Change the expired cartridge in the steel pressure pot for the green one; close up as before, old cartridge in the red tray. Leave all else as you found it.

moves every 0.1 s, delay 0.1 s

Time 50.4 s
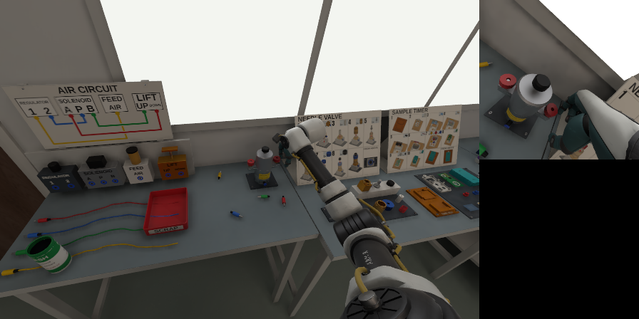C538 R546624410501600501482499598026t514520624i513579625m506544575r490540567l479539560e567603313 E467535

R482498527i502493500
R511498527t500499500i501497500
R531498515i500499500
R533498489
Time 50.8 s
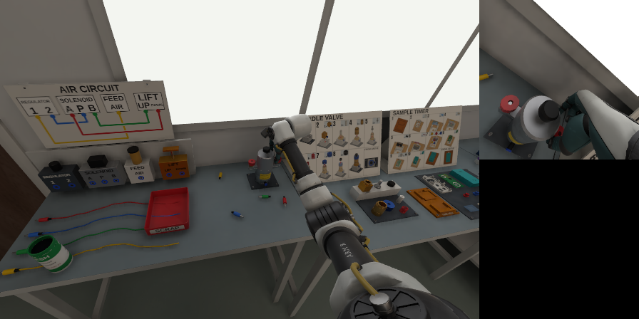C538 R544624419500600499481501598035t523509624i515575625m506544575r490540567l479539560e560599320 E467535

R522498467t491513500
R494499466t498505500
R469497483t500501500
R464497506
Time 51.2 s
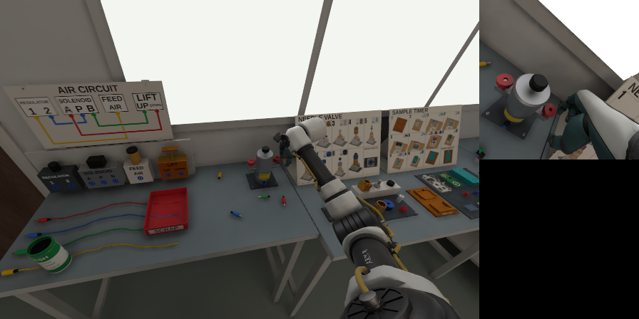C538 R548624410500600501482500598025t514519624i514576625m506544575r490540567l479539560e569603312 E467535

R473498524
R500498529
R526498523
R535497500
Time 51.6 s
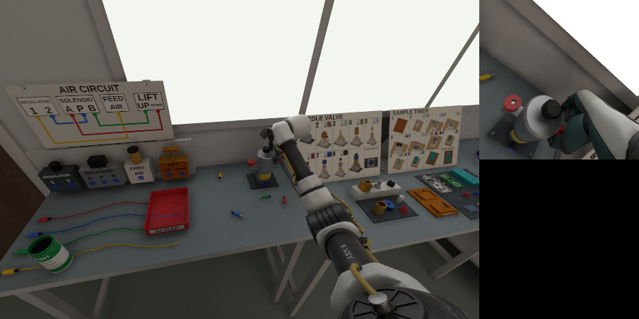C538 R543624419500600499481501598032t521513625i515575625m506544575r490540567l479539560e558600320 E467535

R529498474t491510500
R507499463t494509499
R478498475t499502500
R464497497
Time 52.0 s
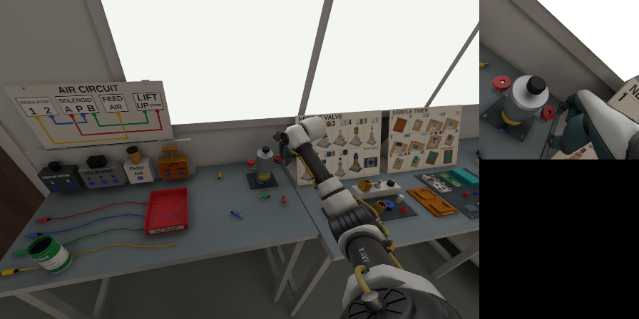C538 R549624410500600500482500598025t515519624i515575625m506544575r490540567l479539560e570602312 E467535

R468498518
R488498527i502494500
R517498526
R533498511
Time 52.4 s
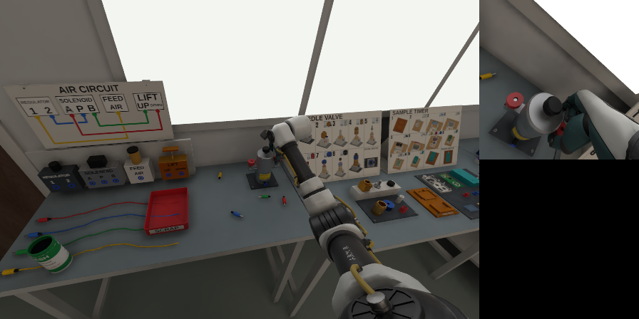C538 R542624418500600499481501598029t517515625i515575625m506544575r490540567l479539560e558600319 E467535

R532498485i500501500
R518498465t493512499i500501500
R489498469t498504500
R466497487t500501500
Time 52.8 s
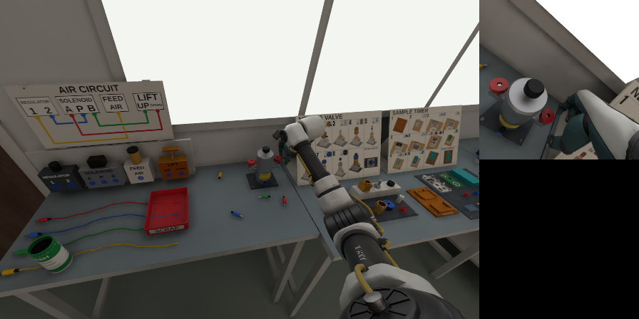C538 R551624411500600500482500598025t514519624i515576625m506544575r490540567l479539560e572601312 E467535

R465498510t501499500
R477498525i502494500
R506497528
R529498520
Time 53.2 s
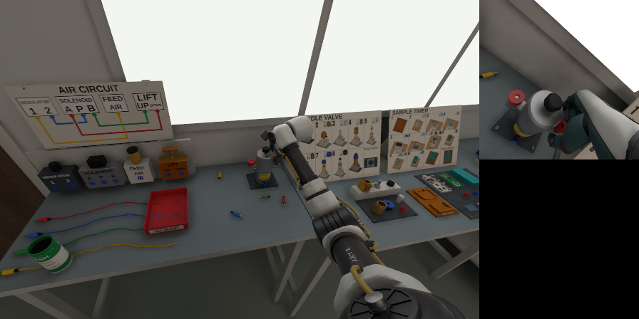C538 R541624417500600500481500598027t515518624i515576626m506544575r490540567l479539560e557601319 E467535

R534498495
R527498471t491512500
R500499464
R473497478t500502500
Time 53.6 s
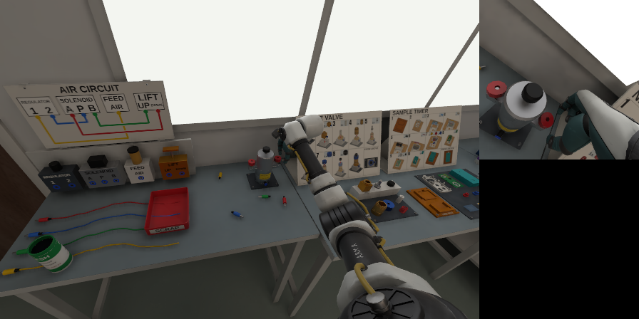C538 R551624412500600500482500598026t515518625i515575626m506544575r490540567l479539560e572600312 E467535

R463497501t500499500
R470498521
R494498528t500499500i501494500
R522498525i500499500
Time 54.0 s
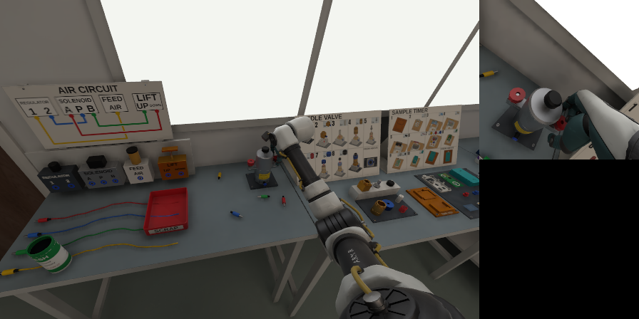C538 R540624415500600500481500598026t515518625i515576626m506544575r490540567l479539560e558602318 E467535

R531498516
R524498508t492510499
Rt493515499
Rt498505500
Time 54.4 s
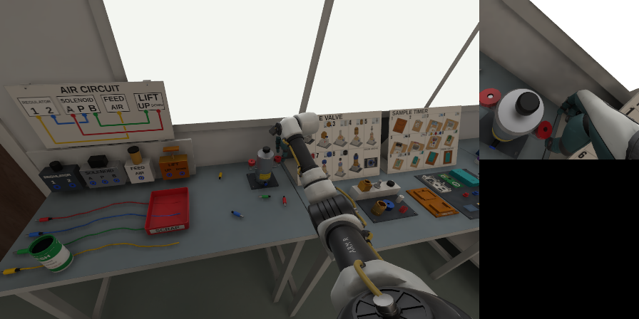C538 R549624422500600500481500598027t515517624i515575626m506544575r490540567l479539560e558598321 E467535

Rt501500500
hold
hold
R502497498
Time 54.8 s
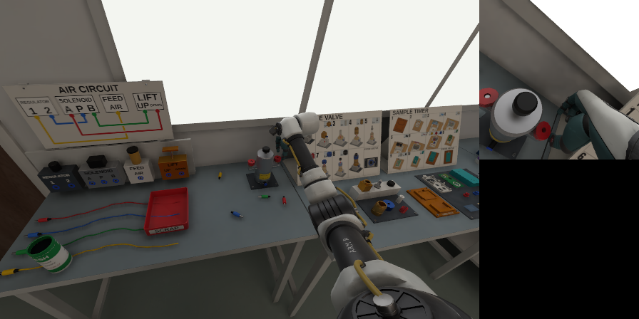C538 R549624421500600500481500598025t515519624i515575626m506544575r490540567l479539560e559598320 E467535

hold
hold
hold
R504497479
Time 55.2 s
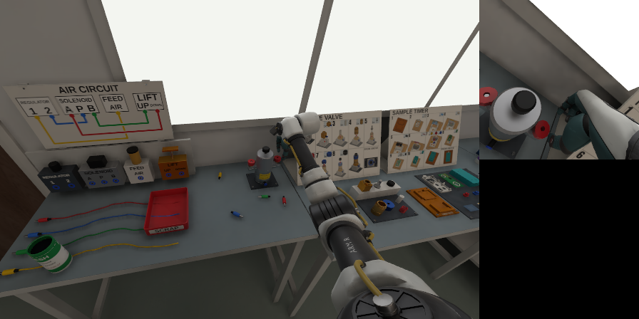C538 R549624421500600500481500598026t515519624i515575626m506544575r490540567l479539560e559598320 E467535

R508497460
R496498461
R473498480
R466499505
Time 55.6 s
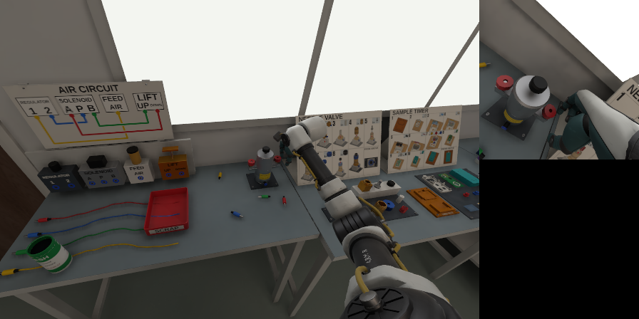C538 R548624410501600501482499598026t515519624i514577626m506544575r490540567l479539560e570602312 E467535

R471499523
R497498528i502494499
R523498524i500499500
R534498503
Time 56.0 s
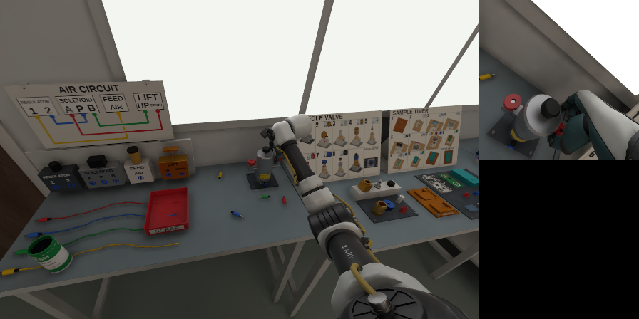C538 R543624418500600499481501598031t520513625i516575625m506544575r490540567l479539560e559600320 E467535

R529498477t491510499
R509499463t496507500
R481497473t499502500
R464497494
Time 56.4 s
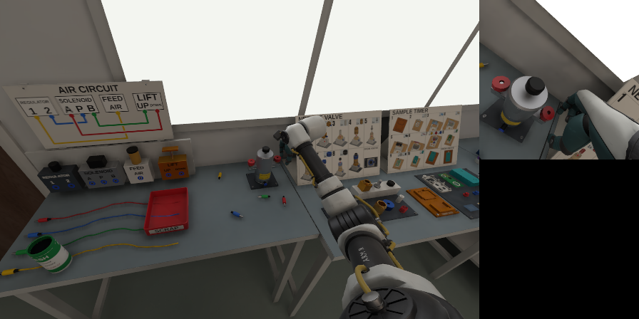C538 R550624410500600500481500598026t514519624i515576626m506544575r490540567l479539560e571601312 E467535

R468498517t501499500
R486500527i502493499
R514498527
R530498515i500499500
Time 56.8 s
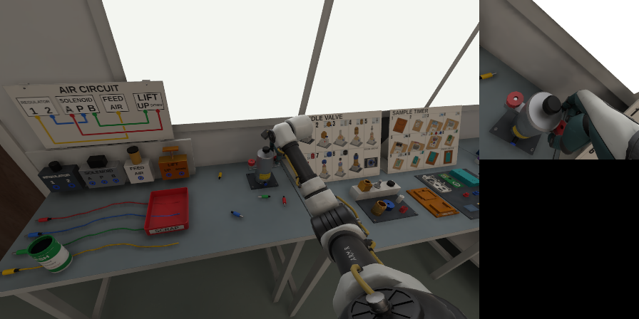C538 R542624417500600499481500598028t516516625i515575625m506544575r490540567l479539560e558600319 E467535

R525497495t496507499
R505499481t499502499
R488498481t500505499i500491499m500500499r500500499l500500499
R483497489t500501500i500499500
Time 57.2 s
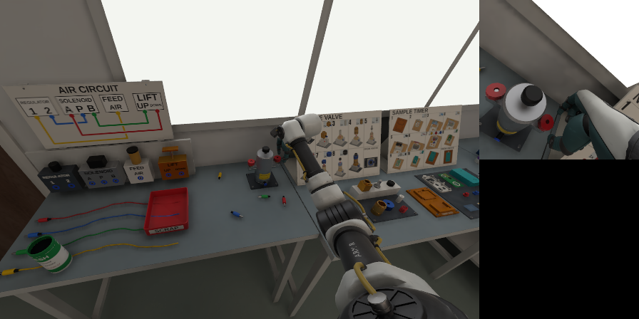C538 R548624415500600500481500598028t515516624i515575625m506544575r490540567l479539560e565601315 E467535

R488498496t500504501i500498500
Rt500500501
R501498499t501507499i501492498m500500499r500500499
Rt500505500i500495500m500500501r500500501
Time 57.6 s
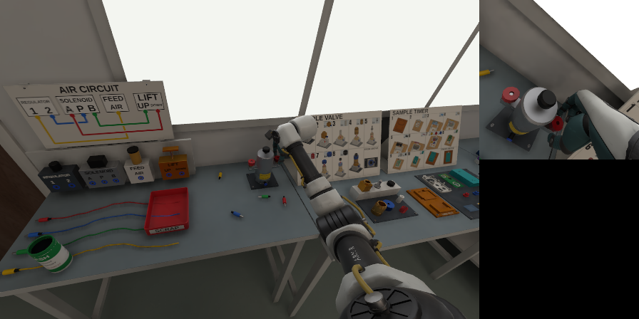C538 R544624414500600500481500598024t515519625i515572625m506544574r490540566l478539559e564602316 E467535

Rt500505500m500500501r500500501
Rt499503501i499502501
Rt500504500i500503500
Rt500505500i500503500
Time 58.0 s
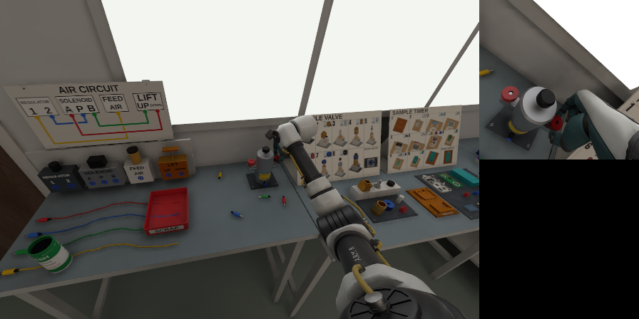C538 R544624414500600500481500598016t515525625i515568625m506543574r490540566l478539559e564602316 E467535

Rt500506500
Rt500501500i500499500
Rt501507498i501492499m500500498r500500498
Rt501514495i501485496m500500497r500500497l501500497
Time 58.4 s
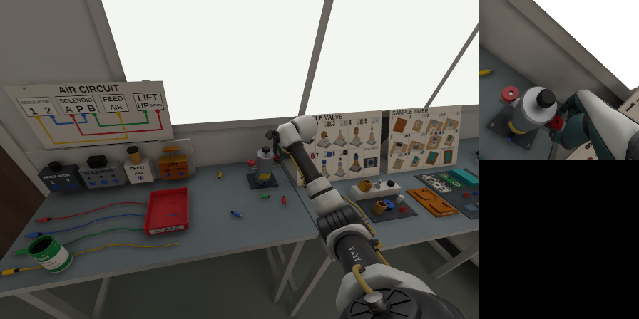C538 R544624414500600500481500598014t515527625i516570625m506544574r490540566l478539559e564602316 E467535

Rt502520493i502481494m500500497
R499497499m500500497r500500497
R499493499m500500497r500500497l501501498
R500488499m500500497l501501498
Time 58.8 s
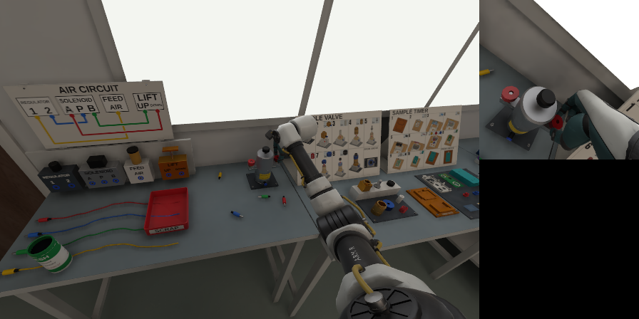C538 R544624414500600500481500598011t515529624i515566625m506544571r491540563l479539556e563602316 E467535

R500484499m500500497r500500497l500500498
R500485499m500500497l500500498
R500490498m500500497r499500497l500500498
hold
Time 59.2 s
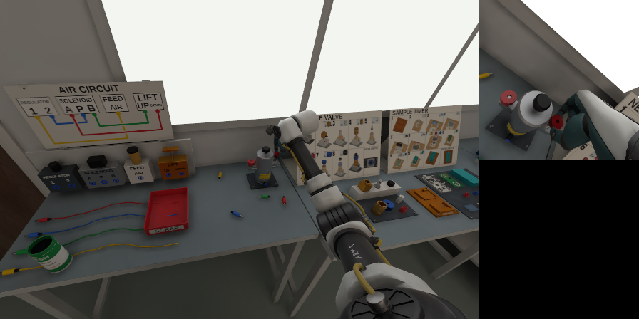C538 R544619414500600500481500598010t515530624i515567625m507544567r491540560l479540554e564600317 E467535

Rm500500497r500501498l500501498
hold
R499498499
Ri503482495m500501499r499501499l500501499
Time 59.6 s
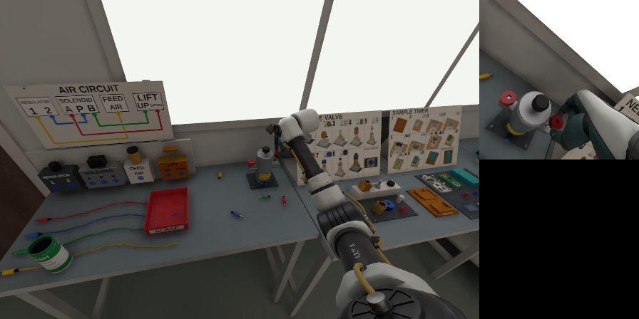C538 R545618414500600500481500598010t515530624i515567625m507544564r491541557l479541552e564600317 E467535

R499495498
R500487498500499500500
R499477497500498500500t501518494r500501499
R497467494500496500500
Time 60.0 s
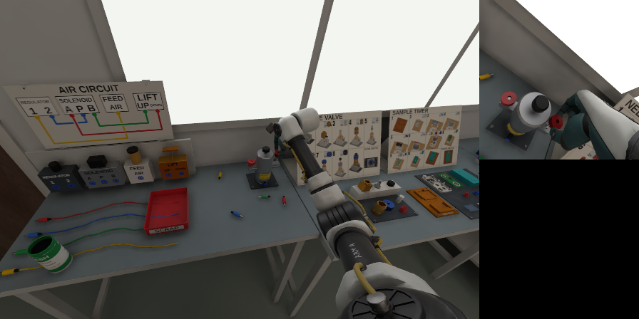C538 R544615414500600500480500598011t515530624i515567625m507545563r490542557l478542551e564598318 E467535

R493463487500495500500
R486466475500493500500
R479479465500492500500
R475500459500491500500
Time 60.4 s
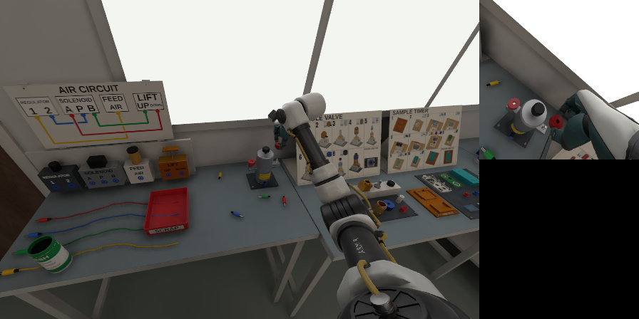C538 R540603407500600500472500596011t514530624i515567625m507545563r490542556l478542551e569596317 E467535

R475518458500491500500
R477530460499491500500
R478536462499491501500
R479539465499490501500
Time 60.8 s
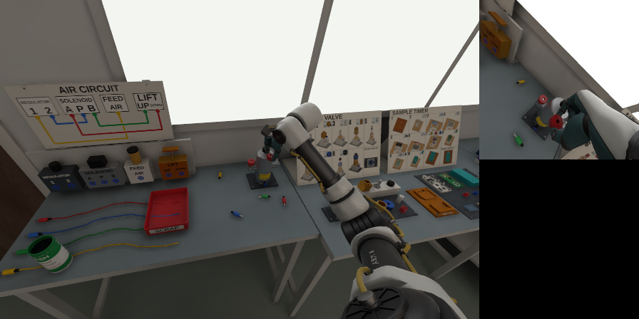C538 R530611391501600500460500592011t514530624i515567625m507545563r490542556l478542551e580600307 E467535

R480541468500490501500
R482542470500491500500
R483543473500492500500
R485545476499493500500
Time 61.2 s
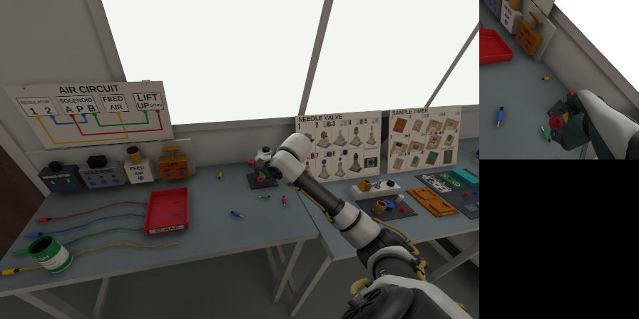C538 R522629378500600500449500586011t514530624i515567625m507545563r490542556l478542551e582608297 E467535

R488543480499494500500
R493535487500495500500
R496526493
R498517497
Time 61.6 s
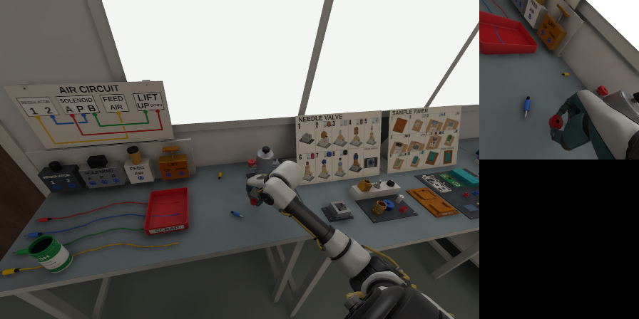C538 R518646372500600500442500581011t514530624i515567625m507545563r490542556l478542551e578618288 E467535

R499509499
hold
R499500499t502511497i502488497
Rt500503499i500497499
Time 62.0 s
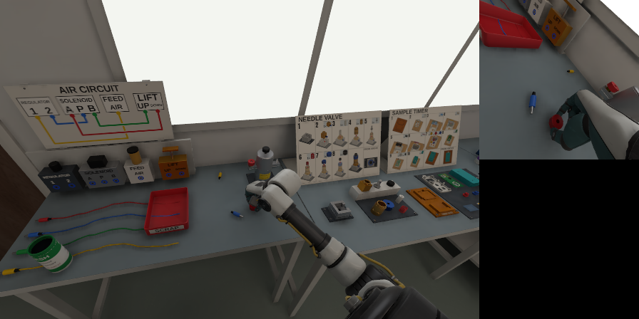C538 R518650371500600500442500581011t514530624i515567625m507545563r490542556l478542551e576619287 E467535

Rt500498500i500502500
Rt500497500i500504500
Rt500492500i500506500m500500501r500500501l500500501
Rt501490500i500508500m500499505r500500503l500499504
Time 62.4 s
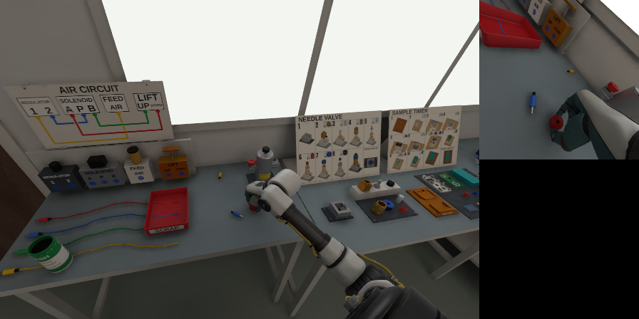C538 R518650371500600500442500581015t514527624i516570625m507545563r490542556l478542551e576619287 E467535

Ri500504500m500498507r500499504l500499503
Rt501496500m500499507r500498507l501498505
Rm500500506r500500504l500499503
Rt500500501m500501504r500500504l500500503
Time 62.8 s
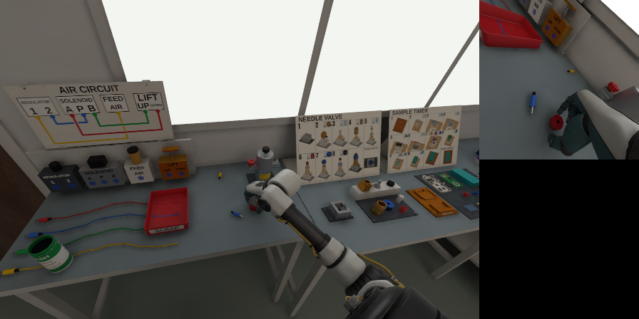C538 R518650371500600500442500581026t515518624i515575625m507543570r490540562l478540555e576619287 E467535

Rr500500502l500500502
Rm500500502r500499503
Rl501500501
Rl501500501
hold
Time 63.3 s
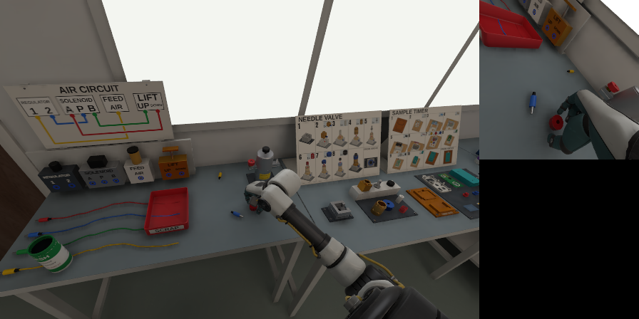C538 R518650371500600500442500581026t515518625i515575625m507543575r490540566l479540559e576619287 E467535

R499498500
R499499501l500499501
hold
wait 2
R499486500
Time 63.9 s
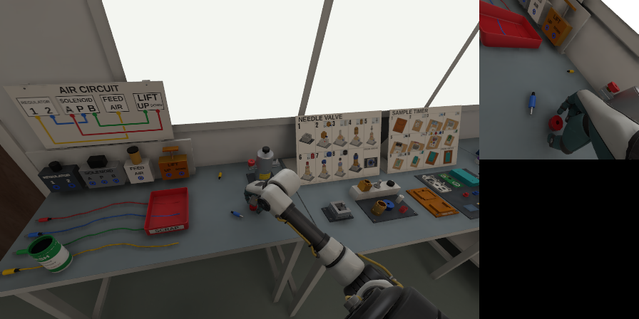C538 R518650372500600500442500581026t515518625i515575625m507543575r490540566l479539560e575619287 E467535

R499472504501502498500
R498460513503505495500
R497455523504509492500
R496454531505511489500
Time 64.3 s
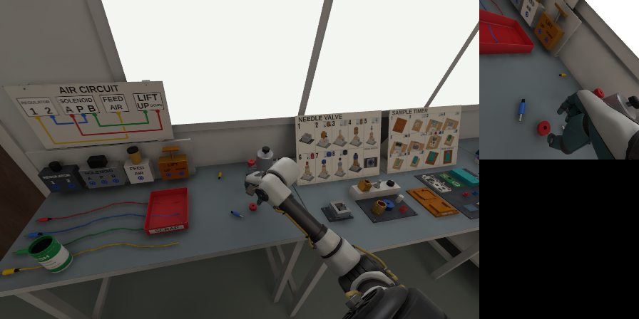C538 R518636377506600503447501585026t515518625i515575625m507543575r490540566l479539560e569619295 E467535

R496456535505513487500
R496458538505514487500
R497461540506514487500
R497468544506513486500
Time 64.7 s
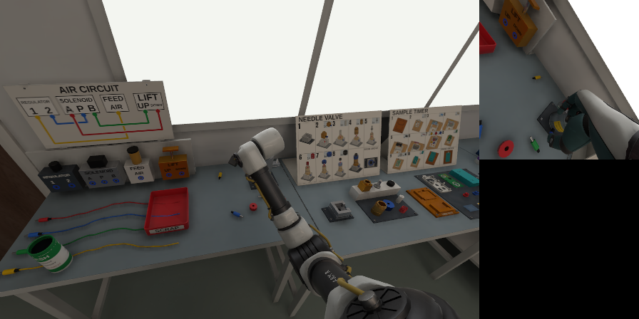C538 R518619393524597507465502594026t515518625i515575625m507543575r490540566l479539560e541617308 E467535

R497479546506513487500
R497503535505510489500
R498525522504507491500
R499531509503504495500
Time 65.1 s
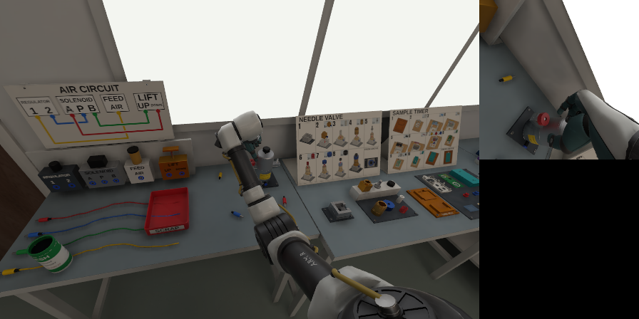C538 R518619408540591507480501598026t515518625i515575625m507543575r490540566l479539560e525610314 E467535

R500523502
R500512499
hold
hold
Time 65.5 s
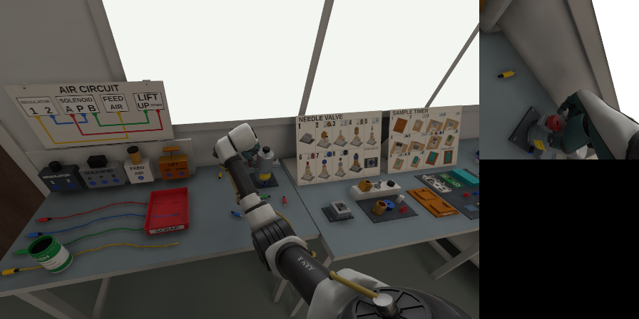C538 R518625409541591508481500598026t515518625i515575625m507543575r490540566l479539560e524612313 E467535

hold
hold
R500498498
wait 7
R506497491
R508497484
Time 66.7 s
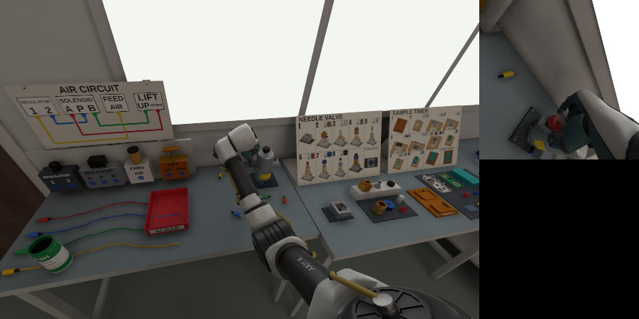C538 R518625409541591508481500598026t515518625i515575625m507543575r490540566l479539560e526613312 E467535

R496498484
R479498492
R476499509499500500500
R485498524i501494500
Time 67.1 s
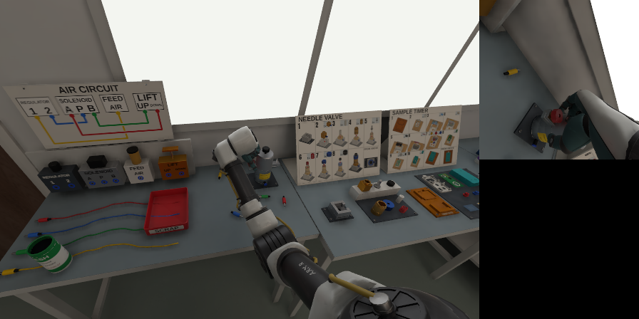C538 R515625405541591508481499598028t515518625i515579625m507543575r490540566l479539560e521613311 E467535

R506497524i500498500
R523498510
R525498489
R515500474t496507499i500501500
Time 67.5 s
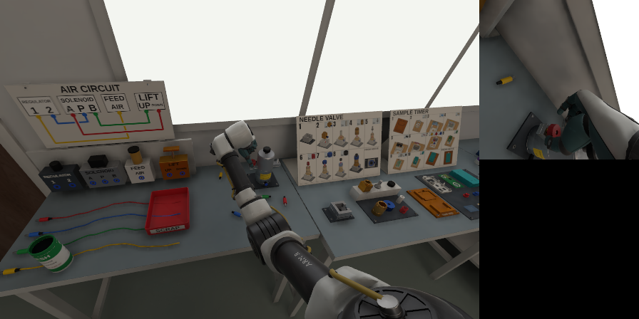C538 R519625412541591507481501598030t517514625i515575625m507543575r490540566l479539560e526611314 E467535

R493499474
R477497487t500501500
R475498509i500498500
R485498524i501494500
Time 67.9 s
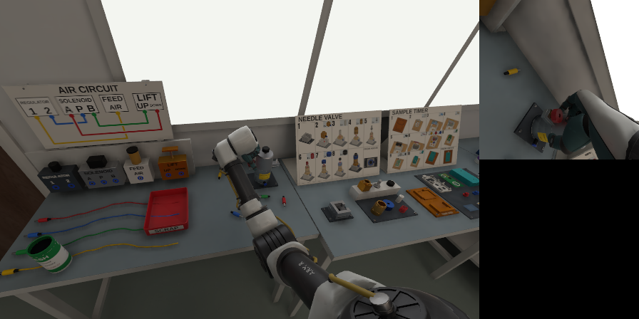C538 R515625405541591508481500598027t515519624i515579625m507543575r490540566l479539560e521613311 E467535

R507497524
R523498511
R525498488i500501500
R515499473t495508499i500501500
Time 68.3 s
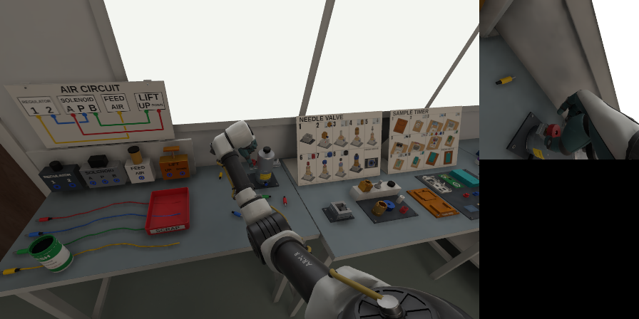C538 R519625412541591507481501598030t518513625i515575626m507543575r490540566l479539560e526611314 E467535

R493499474
R477498487t500501500
R475498509
R486498524t501499500i501494499
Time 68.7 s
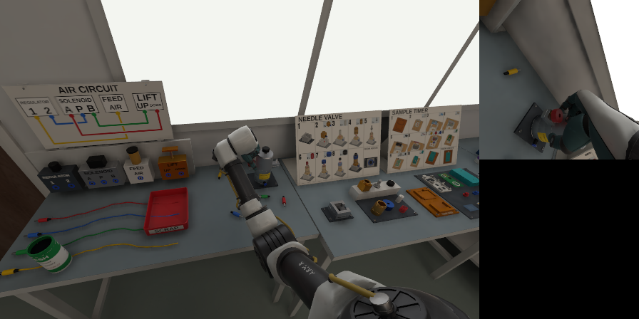C538 R515625405541591508481500598027t515519624i515579626m507543575r490540566l479539560e521613311 E467535

R507497523i500498500
R523498510
R525498489
R515499474t495507500
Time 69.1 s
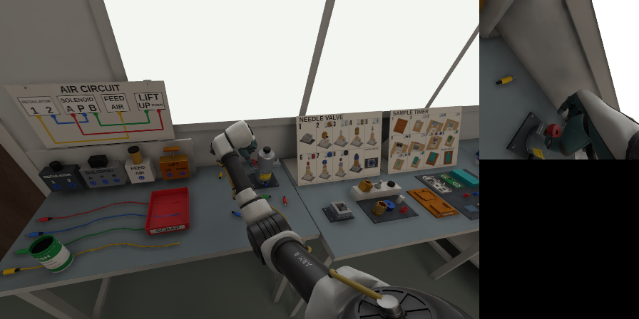C538 R519625412541591507481501598030t518514624i515575626m507543575r490540566l479539560e526611314 E467535

R493499474t498503500
R477497487
R475498508t501500500
R485498524
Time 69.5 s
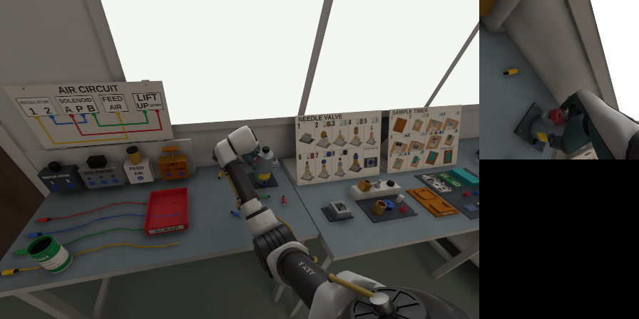C538 R515625405541591508481500598027t514519624i514579626m507543575r490540566l479539560e521613311 E467535

R507497524
R523498511
R525498489t497503500
R515500474t495507500
